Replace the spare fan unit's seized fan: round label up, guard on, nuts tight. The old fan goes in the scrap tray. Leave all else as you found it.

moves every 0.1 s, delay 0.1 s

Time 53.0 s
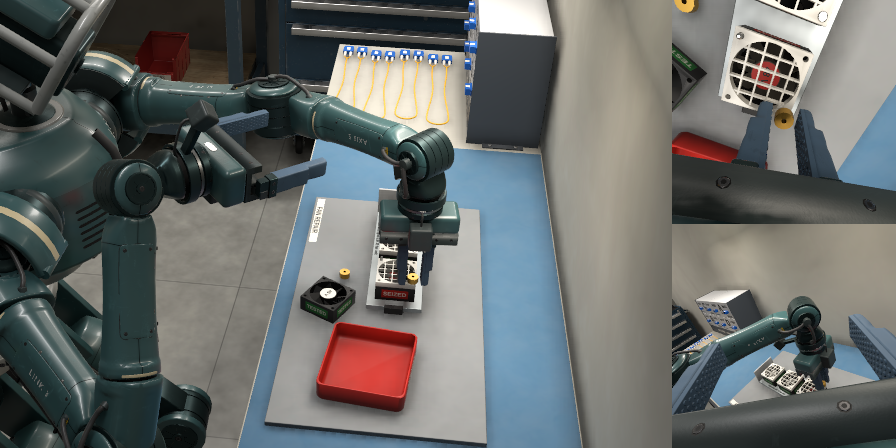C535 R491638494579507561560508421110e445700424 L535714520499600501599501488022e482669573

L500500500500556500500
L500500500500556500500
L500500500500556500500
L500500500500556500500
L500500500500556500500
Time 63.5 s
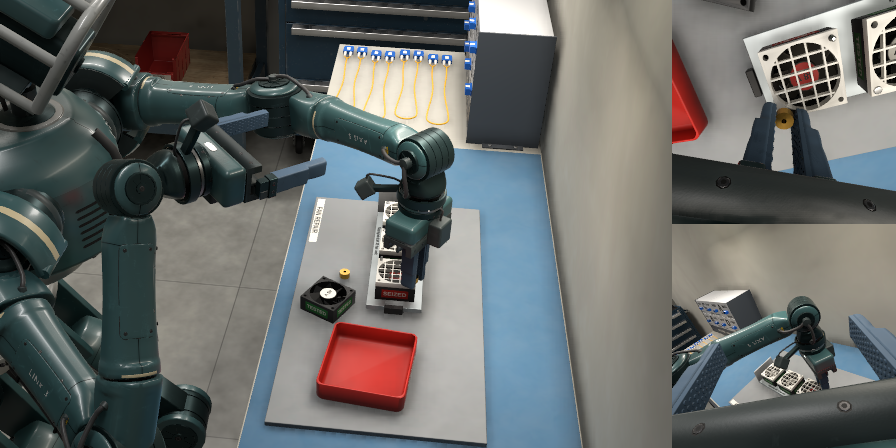C535 R491638494579507561560508421110e445700424 L535714520499600500559501581015e482669573

L500500499501456500500
L500500500501446500500
L500500500500443500500
L500500499500443500500
L500500499501443500500
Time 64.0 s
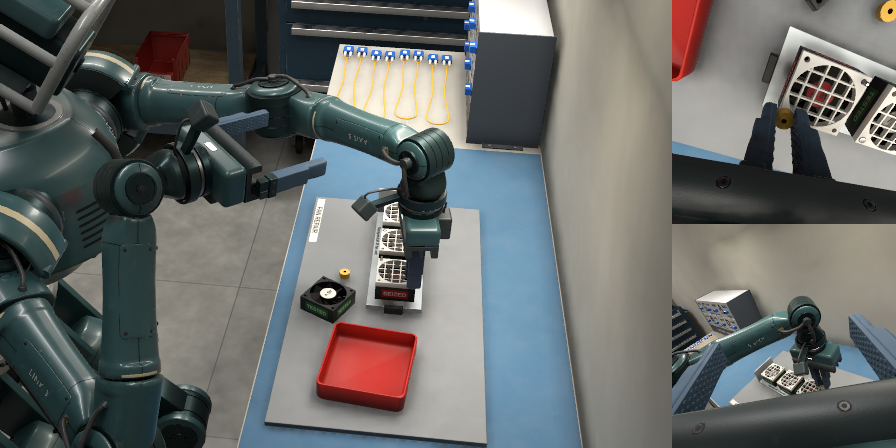C535 R491638494579507561560508421110e445700424 L535714520499600500489500599014e482669573

L500500499501444500500
L500500499501444501500
L500500499500444501500
L500500499500443500500
L500500499501443500500
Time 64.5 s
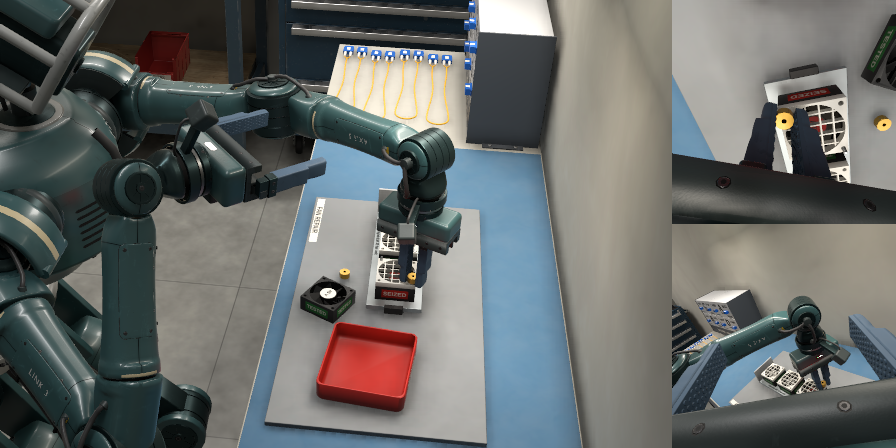C535 R491638494579507561560508421110e445700424 L535714520499600500410499544014e482669572

L500500499501444500500
L500500499501444500500
L500500499500443500500
L500500499500443500500
L500500499500444500500
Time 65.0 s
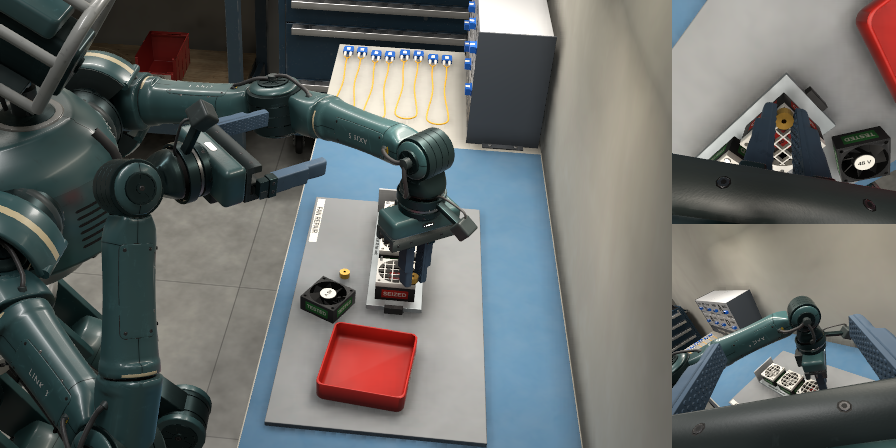C535 R491638494579507561560508421110e445700424 L535714520499600500416499447014e482668573

L500500499500444500500
L500500499501444501500
L500500499501443501500
L500500499501444500500
L500500499500443500500e501504502
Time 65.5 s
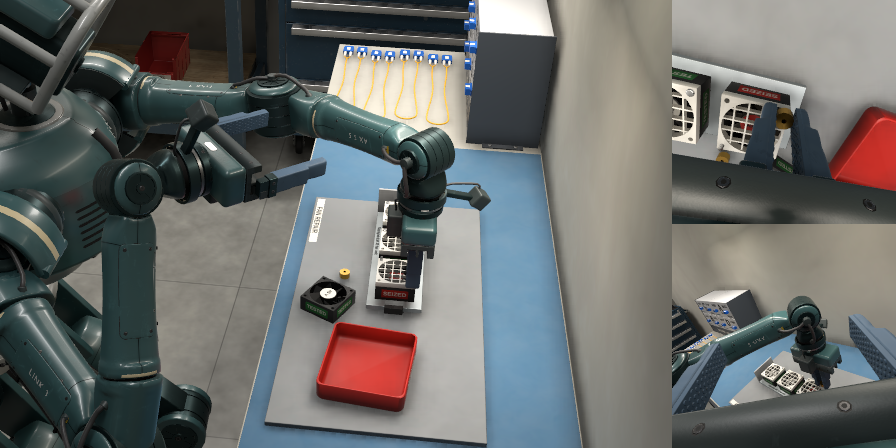C535 R491638494579507561560508421110e445700424 L535714520498600500500500400014e482668573

L500500499501444500500
L500500499501444500500
L500500499501444500500
L500500499500443500500
L500500499500443500500
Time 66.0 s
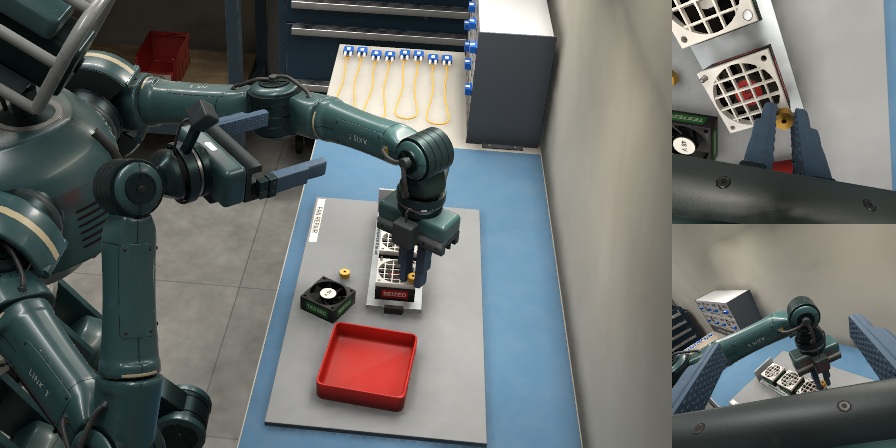C535 R491638494579507561560508421110e445700424 L535714520499600500584501446014e483669573

L500500499501444500500
L500500499501447501500
L500500499500458501500
L500500499500471500500
L500500499500486500500
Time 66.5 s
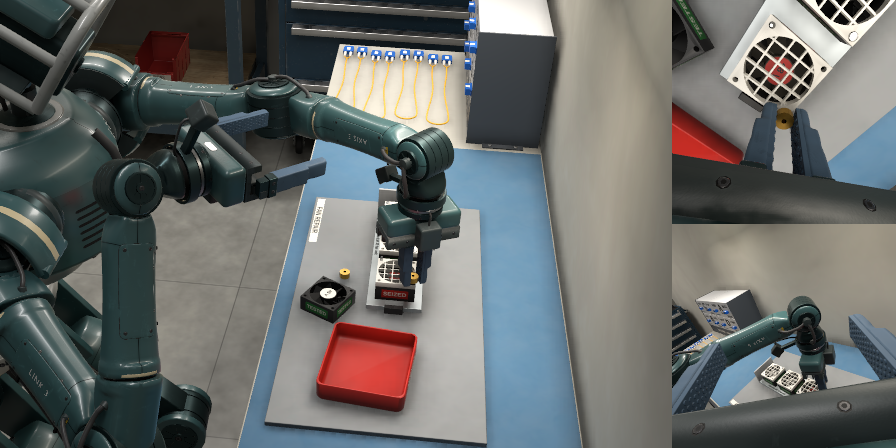C535 R491638494579507561560508421110e445700424 L535714520499600500593501536014e482669573

L500500499500495500500
hold
hold
L500500499500506500510
L500500499500515500507
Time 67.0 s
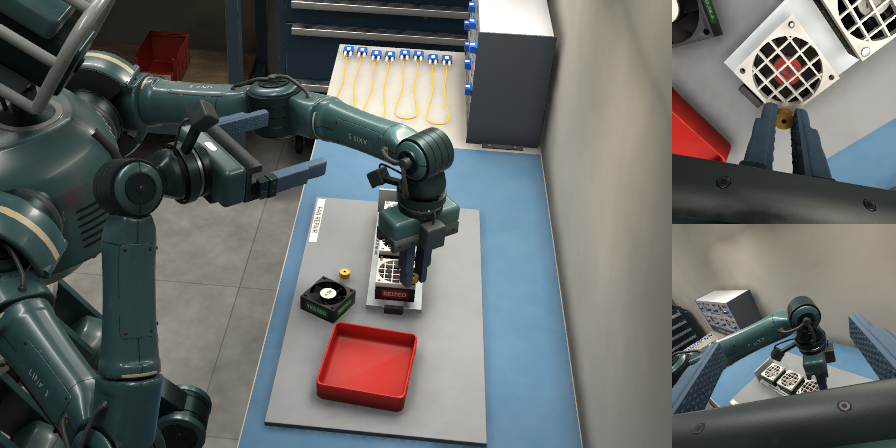C535 R491638494579507561560508421110e445700424 L535714520499600500587500548014e482669573

L500500499499531500500
L500500501499546500500
L500500501499554500500
L500500500500556500500
L500500500500556499500
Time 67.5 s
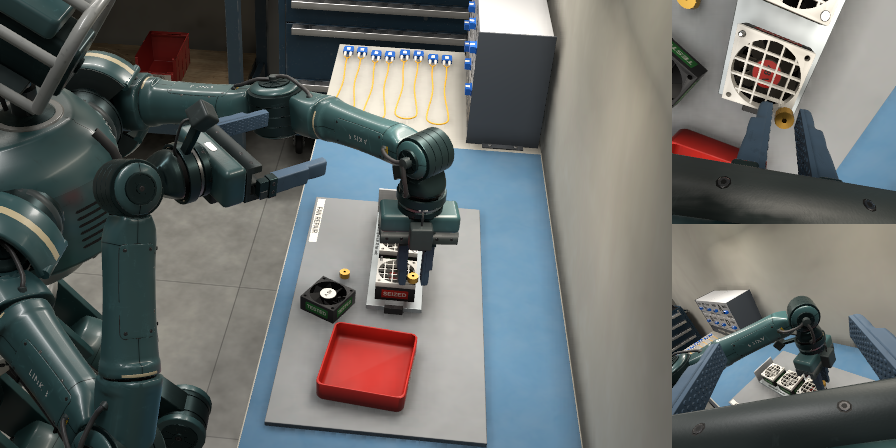C535 R491638494579507561560508421110e445700424 L535714520499600500599501490021e482669573

L500500500499556499500
L500500501499555500500
L500500500500556500500
L500500499500555500500
L500500500499556500500
